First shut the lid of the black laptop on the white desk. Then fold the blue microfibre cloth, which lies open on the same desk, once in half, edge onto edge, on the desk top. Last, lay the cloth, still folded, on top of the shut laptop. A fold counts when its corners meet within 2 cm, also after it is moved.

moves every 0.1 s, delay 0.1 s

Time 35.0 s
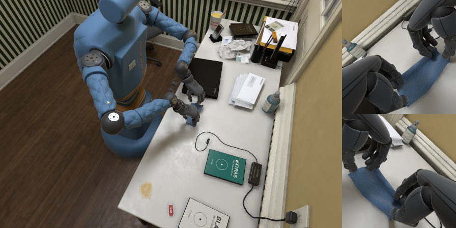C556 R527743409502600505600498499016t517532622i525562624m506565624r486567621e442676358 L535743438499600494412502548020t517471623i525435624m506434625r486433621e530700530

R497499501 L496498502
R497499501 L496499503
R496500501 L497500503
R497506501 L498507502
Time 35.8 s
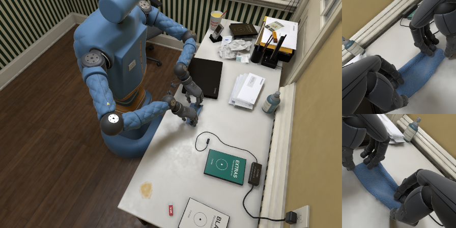C556 R526749408502600505600498499021t517528624i525566625m506566625r486567621e442679358 L534748438499600494412502548023t517473624i525433625m506433625r486433621e529703531

R499506501 L499507501
R499504501m500501500 L499504501
Lm500499500
L499503501
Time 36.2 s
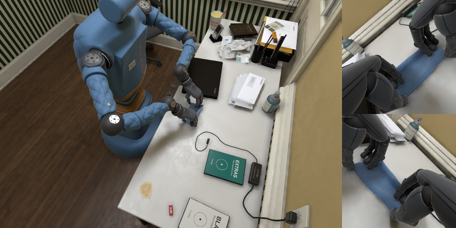C556 R526750409503600505600497499020t517528624i525566625m506565624r486567621e442680358 L534750438500600494412503548023t517473624i525433625m506434624r486433621e528704531

Rm500502501
R498502500500500500500t500504500i500498500m500499501r500497500 L499503501500500500500t500497500i500504500m500501501r500503500
R497502500500501497500t500506500i500496500m500497501r501494500 L498503502499500498500t500495500i499506500m500503501r500505500
R497502501500501494500t500506500i500495500 L497502502498499497500t500495500i499506500m500503501r500505500
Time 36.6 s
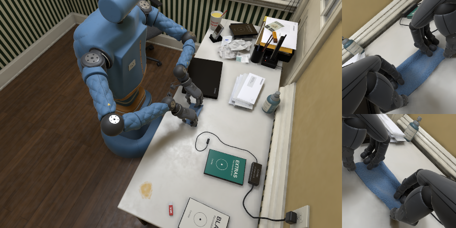C556 R526750408505600505600495499016t517531624i525564625m506563624r486564621e441680358 L534750438502600493412505548018t517471624i525436625m506436624r486436621e528704531

R497502501t500505500i500495500m500497501r501494500 L498502502499499498500t500495500i499507500m500504501r500505500
R498502501501500499500t500505500i500495500m500496501r501494500 L499502502500500499500t500495500i499507500m500504501r500505500
Rt500506499i500495500m500496500r501494500 Lt500495500i499507500m500504501r500505500
R498502500500500500500t500506500i500495500m500495500r501494500 L498503502t500495500i499508499m500504500r500505500
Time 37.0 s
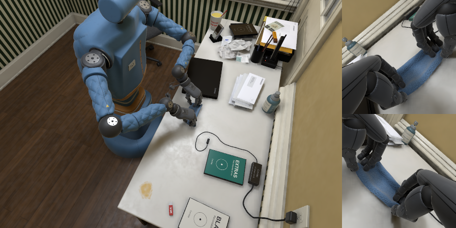C556 R526750409509599506600491499004t517537624i525558625m506558624r487556621e440682357 L534750438505600491412508547006t517465624i524444626m506441624r486442621e528704532

Rt500505500i499495500m500496501r501494499 L498503502500500501500t500495500i499508499m500504501r500505500
R498502500t500505500i499494500m500496501r501494499 Lt500495500m500504501r500506500
Rt500508499i499493499m500501500r500495500 Lt500494499i500505498m500504500r501506500
Rt500505499i499491498 Lt500492499i500503499m500505500r501506500
